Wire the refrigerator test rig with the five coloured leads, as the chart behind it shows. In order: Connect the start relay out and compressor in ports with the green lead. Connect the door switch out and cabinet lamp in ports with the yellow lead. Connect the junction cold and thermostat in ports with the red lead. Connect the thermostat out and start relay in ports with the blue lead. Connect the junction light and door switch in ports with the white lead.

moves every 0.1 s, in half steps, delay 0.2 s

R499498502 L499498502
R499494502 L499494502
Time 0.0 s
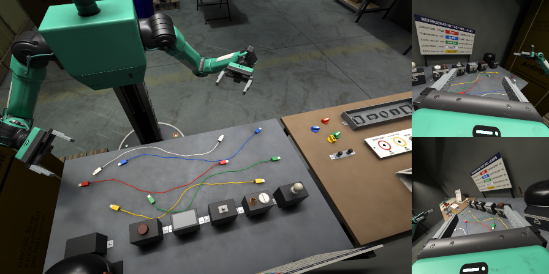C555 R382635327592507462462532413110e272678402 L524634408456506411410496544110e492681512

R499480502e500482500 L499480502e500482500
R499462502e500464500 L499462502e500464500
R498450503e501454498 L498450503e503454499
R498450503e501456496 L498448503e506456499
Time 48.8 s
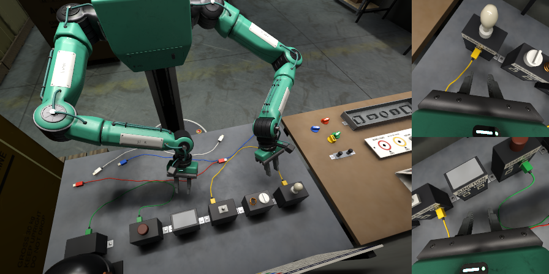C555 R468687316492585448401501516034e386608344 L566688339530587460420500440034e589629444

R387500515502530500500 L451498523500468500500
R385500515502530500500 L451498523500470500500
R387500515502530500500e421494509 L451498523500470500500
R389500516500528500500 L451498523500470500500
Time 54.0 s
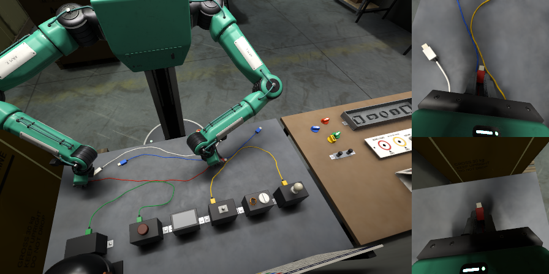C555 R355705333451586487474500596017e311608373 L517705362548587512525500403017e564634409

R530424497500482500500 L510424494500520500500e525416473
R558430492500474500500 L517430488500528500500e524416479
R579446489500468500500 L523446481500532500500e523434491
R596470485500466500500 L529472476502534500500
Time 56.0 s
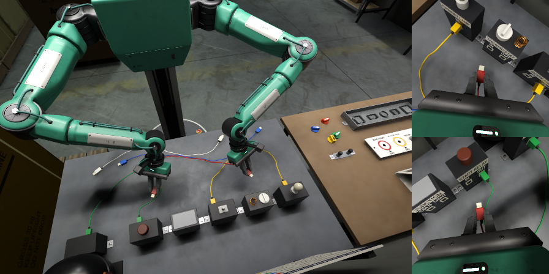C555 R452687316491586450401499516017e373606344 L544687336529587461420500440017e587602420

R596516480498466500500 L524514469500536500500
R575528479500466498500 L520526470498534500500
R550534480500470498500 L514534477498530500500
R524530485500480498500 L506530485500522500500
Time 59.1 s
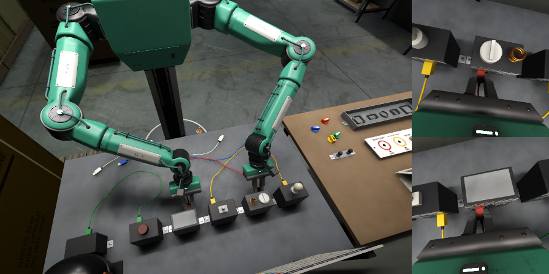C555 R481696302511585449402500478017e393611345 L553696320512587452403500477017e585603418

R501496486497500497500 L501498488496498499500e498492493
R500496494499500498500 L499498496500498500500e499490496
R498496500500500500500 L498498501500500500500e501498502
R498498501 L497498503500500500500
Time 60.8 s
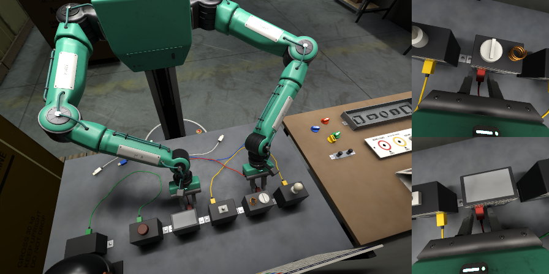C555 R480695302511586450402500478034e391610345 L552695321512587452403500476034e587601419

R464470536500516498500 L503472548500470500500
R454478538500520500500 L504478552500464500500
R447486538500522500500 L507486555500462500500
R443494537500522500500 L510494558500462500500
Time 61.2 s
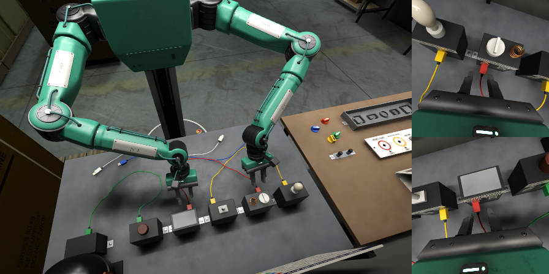C555 R475689309507586449401501488034e385607344 L553689329519587455409500459034e589600424

R441498537502522500500 L512500559500462498500
R441498537502522500500e469500501 L511498556500462498500
R441500537500522500500e471500501 L511498556500462500500
R441500539500522500500 L510498558500460500500
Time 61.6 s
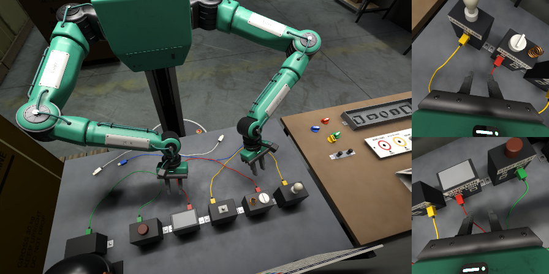C555 R463687317498586449400500504034e377607344 L555688341532587463423500436034e591601428

R439500538502522500500 L510498558500460500500
R439498537502522500500 L510498558500462500500
R441500537500522500500 L510500558500462500500e504502509
R441500537500522500500 L511498556500462500500
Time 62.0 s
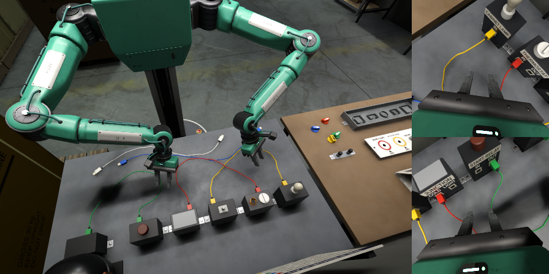C555 R451687325490586451402501520034e369608344 L558688354541587473445500416034e593603432

R441498537500522500500 L511498556500462500500
R441498537500522500500 L510500558500462500500
R443500539502522500500 L510498558500462498500
R441500539502522500500 L510498558500462498500
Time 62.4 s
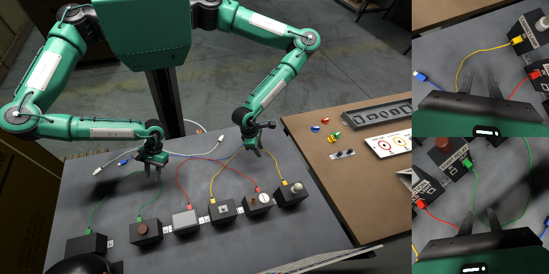C555 R439687333482586453407501536034e361610346 L561688366546587486471500404034e595603436

R441498537500522500500 L511498556500462500500
R441498537500522500500e467502510 L510498558500462500500
R443498537502522500500 L510498558500462500500
R443498537502522500500 L510500558500462500500
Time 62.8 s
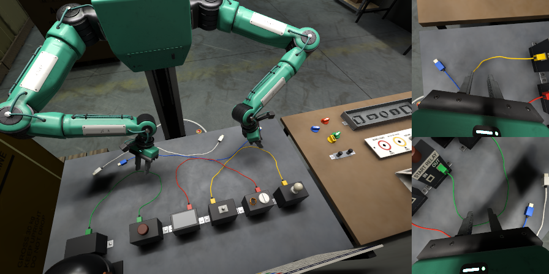C555 R427687341475587456414501551034e353612349 L563688378549587500500500400034e596604441

R441500537500522500500 L511498556500462500500
R441500537500522500500 L510498558500462500500
R441498537500522500500 L510498558500462500500e506494524
R443500539500522500500 L510500558500462500500
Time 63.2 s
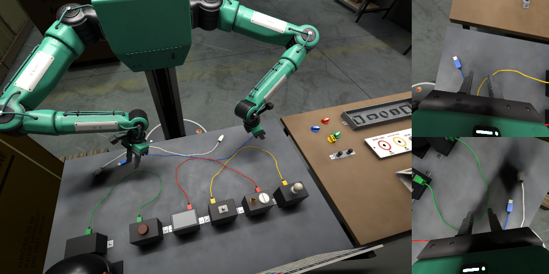C555 R414687349468587462423501564034e345613352 L566688390547587513528500404034e598604447

R446506536500522500500 L509506554500462500500
R451514533502520500500 L508514549500462500500
R458522527502520500500 L506522541502464500500
R471526518500518500500 L503526528500468500500
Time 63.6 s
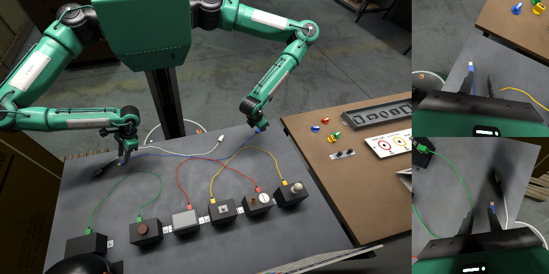C555 R403688356463587467435501576034e336615357 L568689402541587526554500416034e600604454

R485524509500512500500 L502524515500478500500
R495518505500508500500 L501516506500488500500
L500508502
hold
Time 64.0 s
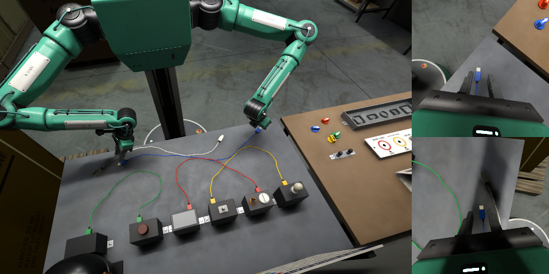C555 R398693360459587472444500583034e334618359 L569694407535587534570500429034e600605455

L498498501
hold
hold
hold
R500500500
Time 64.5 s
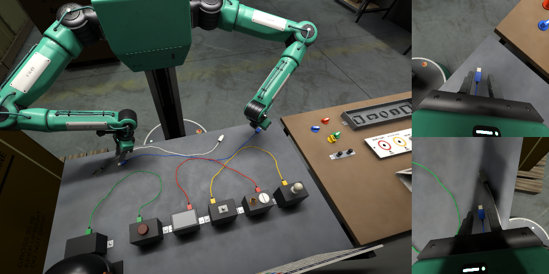C555 R398694360459587472444500583034e334618359 L569695407535587535571500429034e599606455

hold
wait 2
R500510502 L498510501
R500524502 L495522503500498500500
R498536501 L495534505
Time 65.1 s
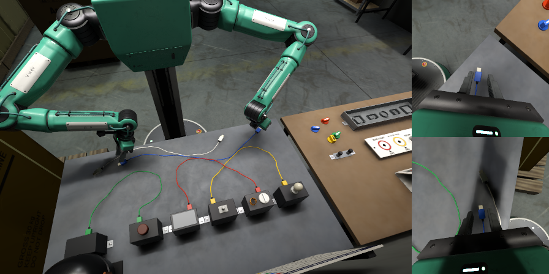C555 R398694360459587472444500583034e335619359 L569695407535587535571500429034e599606454

R499542504e510514500 L495538503
R499536504 L495534503
R500526502 L498526501
R498516501 L499516504
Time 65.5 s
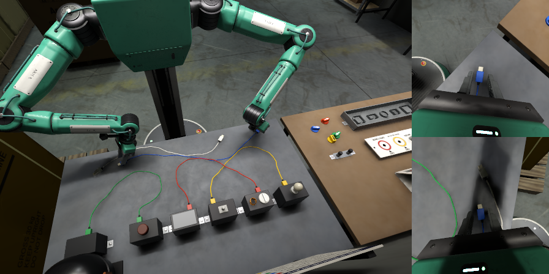C555 R398702360459587472444500583034e336622360 L568703407534587535571500430034e598609452

R498506501 L500506502
R500502502
L498498501
L498498501
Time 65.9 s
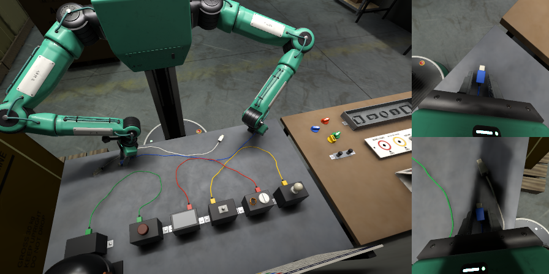C555 R398705360459587472445500583034e337623360 L569706407534587535571500430034e598611452

R498498501500500500466 L498498501500498500466
hold
hold
hold
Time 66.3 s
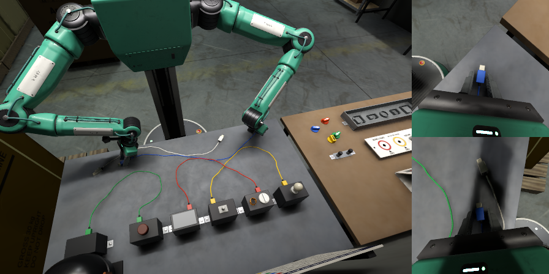C555 R398706360459587472444500583023e337623360 L568706407534587535572500431017e598611452

hold
hold
R500480500 L500478502500502500500
R500458500 L500456500500504500500
R501434496500494500500 L497432495500510500500e509468506
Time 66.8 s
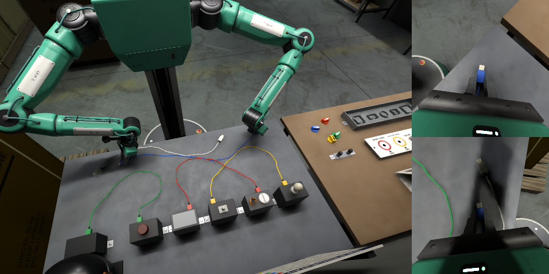C555 R398704360459587472444500583017e336623360 L568705407534587535572500430017e598610452

R504424491500488500500 L493420486500520500500
R513430481500484500500 L488426472500530500500
R521448472500480500500 L484446463500536500500
R527470465500478500500 L481470452500538498500
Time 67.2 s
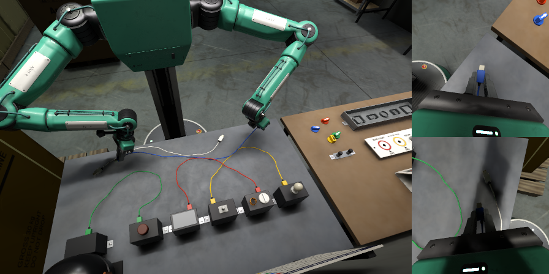C555 R400690357461587470438500579017e334615358 L567690404538588530561500421017e600604453

R530490464500478500500 L479490445500538498500
R530500462500478500500 L479498445500538500500
R530500462498478500500 L479498445500538500500
R530498462498478500500 L478498447500538500500
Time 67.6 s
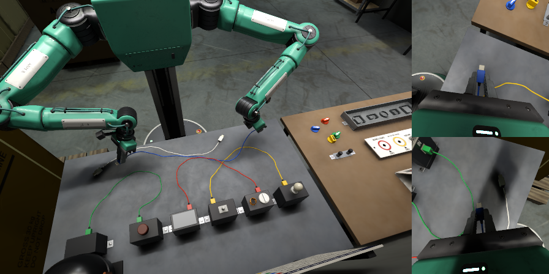C555 R406686349467587464426500567017e338612355 L563687393545587518536501407017e598604445

R531498465500478500500e518484486 L476498447498540500500
R530498462500478500500e520482486 L478498447498540500500
R530498462498478500500 L479498445500538500500
R530498464498478500500 L477498445500538500500
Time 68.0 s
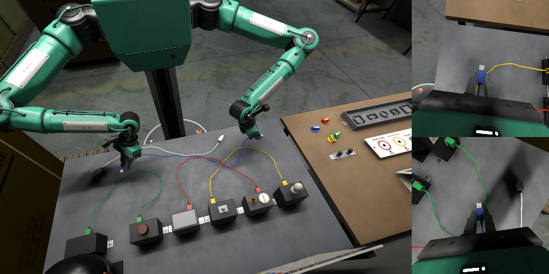C555 R413686341473587459416500554017e342608352 L559687381549587504507500400017e595605438

R530498464500478500500 L478498447500538500500e488492466
R530500464500478500500 L478500447500538500500
R530500462500478500500 L479498445500538500500
R532498463500478500500 L476498447500538500500
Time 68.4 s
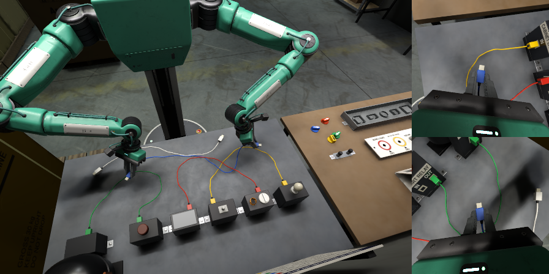C555 R420687332480587455408500540017e345606350 L554687369548587490479501402017e592604431

R531496465500476498500 L476498447498540501500
R530498464499478498500 L479498445498540501500
R530498464498478500500 L479498445500538500500
R530498462500478500500 L476498447500538500500
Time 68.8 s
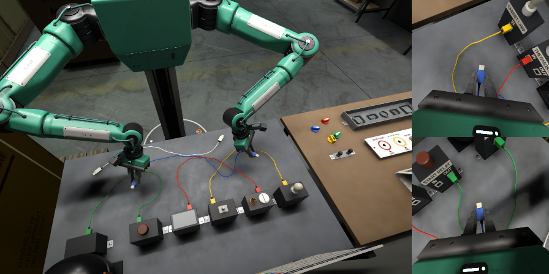C555 R426687324488587452403500524017e347605349 L550687357542587476451500413017e591603427

R530498462500478500500 L478498447500538500500
R530498464500478500500 L478498447500538500500
R531498465498478500500 L476498447500538500500
R531500465498478500500 L476498447500540500500
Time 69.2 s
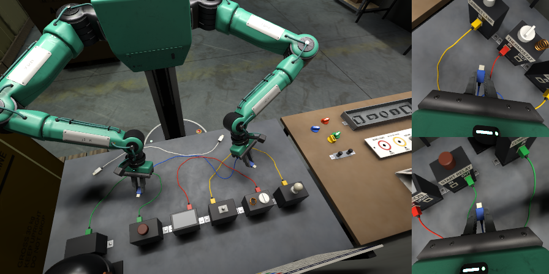C555 R433687315496587451400499508017e351603348 L545687344534587466429500430017e588602422

R530500464500478500500 L478500447500540500500e487490476
R530506462500478498500 L480506446500538500500
R529516460500478498500 L482516446500538500500
R523528465500478500500e522506495 L485528453500536502500
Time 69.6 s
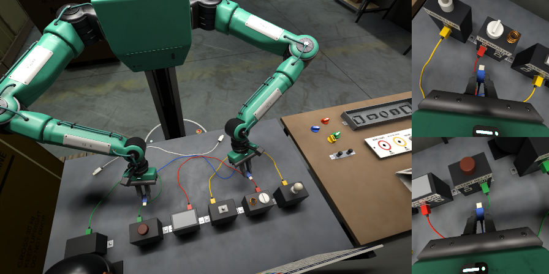C555 R440687307504587451400500491017e354602346 L541688332523588457412501453017e586601417

R517532471498480500500e524510496 L491532463498532501500
R511528482498486500500 L497530479498522500500
R502522490 L499522489500512500500
R499510498500498500500 L499510498500506500500
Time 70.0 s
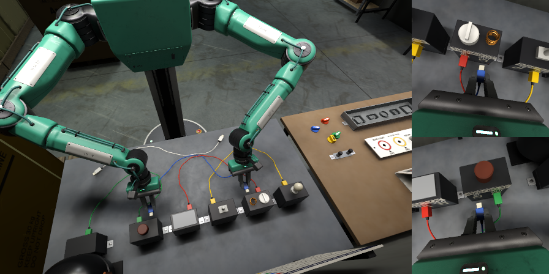C555 R444694300511587452403500478017e358604346 L539695324512587453403500475017e583603414

hold
R500498502
hold
hold
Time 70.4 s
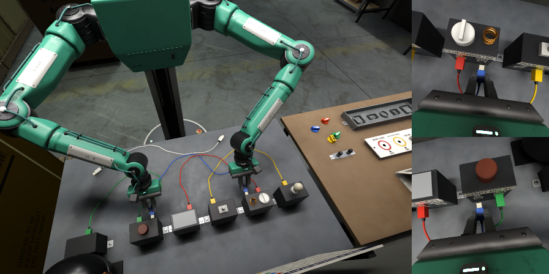C555 R444696299511587452403500477017e359605346 L539696323511587452403500478017e583603414

hold
R499498498 L500498498500498500500
R499498494500502500500 L503498497
R502496490 L504498493
R503496488 L502498490
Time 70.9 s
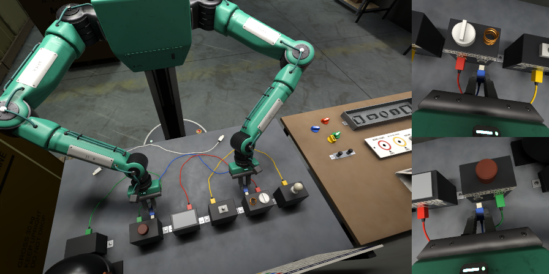C555 R444696299511587452403500477017e359605346 L539696323511587453403500477017e583604414

R503498488 L502498490
R502498490 L500498490
R503498486 L501498486498500500500
R502498482498500500500 L502498484
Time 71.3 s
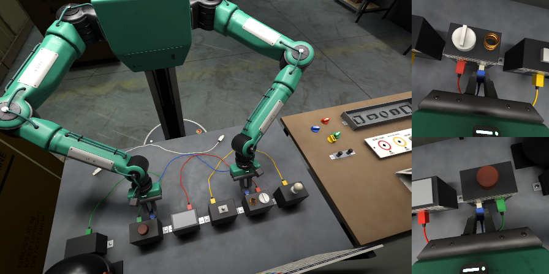C555 R445696296511587452403500478017e360605345 L540696320511587453403500477017e582604413

R504498476495500497500 L506498477496500499500
R504498474 L507498473494500499500
R505498472494500499500 L507498473492500498500
R507498473492500498500 L507498471
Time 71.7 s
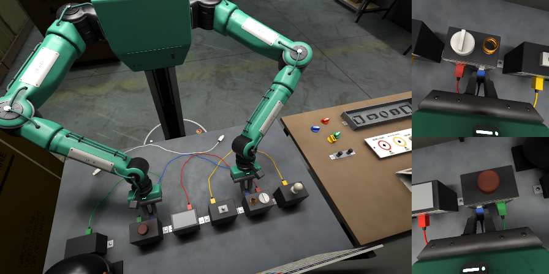C555 R446696294512587451403500477017e362605345 L540696319511587452403500477017e580604411

hold
L505498479494500499500
hold
hold
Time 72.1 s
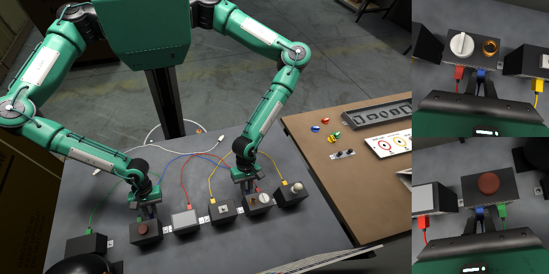C555 R446696293512586451403500477017e362606345 L541696318512587452403500477017e580604411

R503498486496502499500 L503498486496500499500
R501498494498502500500 L501498496498500500500
R500498500500502500500 L500498500500500500500
R498498501 L499498504
R498498501
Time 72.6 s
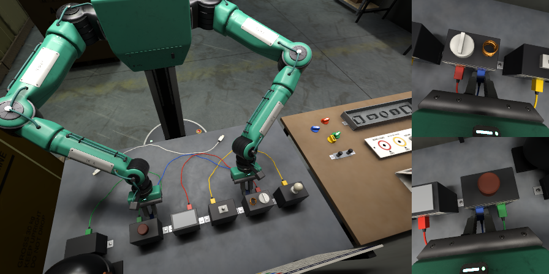C555 R446696293511587452402500478017e362605345 L541696318512587452403500477017e581604411

hold
hold
R498498501500500500517 L500498502500500500517
hold
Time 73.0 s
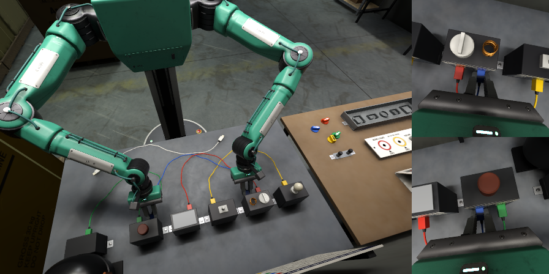C555 R446696293511587452402500478017e361605345 L541696318511587452403500477017e581604411

hold
R500498502
hold
hold
R498490508 L496490507500498500500
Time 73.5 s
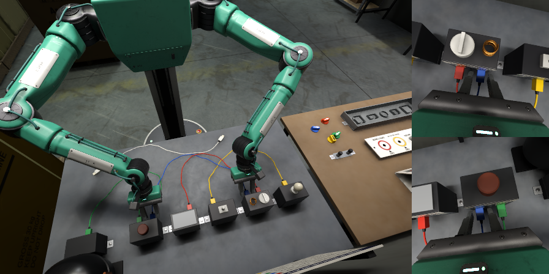C555 R446696293511587452402500478034e361605345 L541696318511587452403500477034e581604412

R495482513 L495480513500496500500
R489472520500504500500 L495468521500488500500
R481468528500510500500 L492462531500480500500
R471468534500514500500 L488466540500470500500
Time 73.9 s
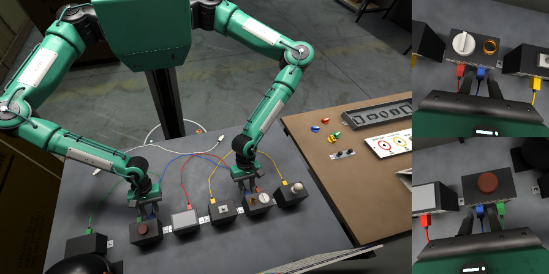C555 R445692296510587452402500479034e359603345 L540693320513587453404500473034e582603413

R463476534500516500500 L487474546500464500500e499498498
R456488535498516500500 L487486546498462500500e494502492
R453496534500516500500 L487496546498460500500
R451500533500514500500 L486500548500460500500
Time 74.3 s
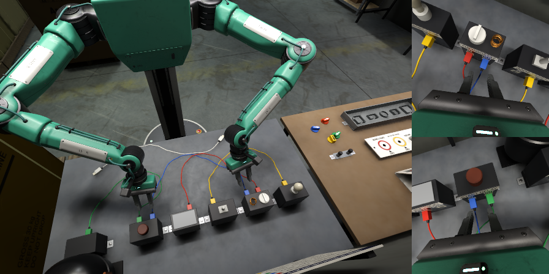C555 R437687303505587450401500490034e352601347 L538688329524587457414500450034e583601414

R451498533500516500500 L486498548500460500500
R453498534500516500500 L487498546500462500500
R453498534500516500500e470498511 L484500548500462500500
R453500534500516500500e470496511 L484500548500460500500
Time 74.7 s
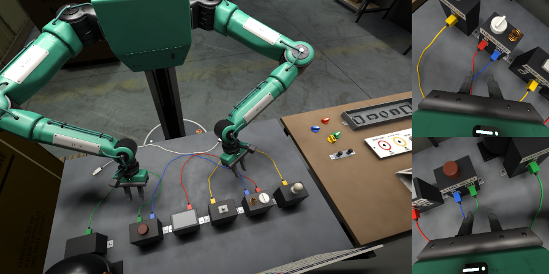C555 R427687310499587450400500501034e344602350 L535688339536587466432500427034e582605413

R453498534500516500500 L487498546500460500500
R453498534500516500500 L487498546500462500500
R453498534500516500500 L486498548500462500500
R453498534500516500500 L486500548500462500500e488514491
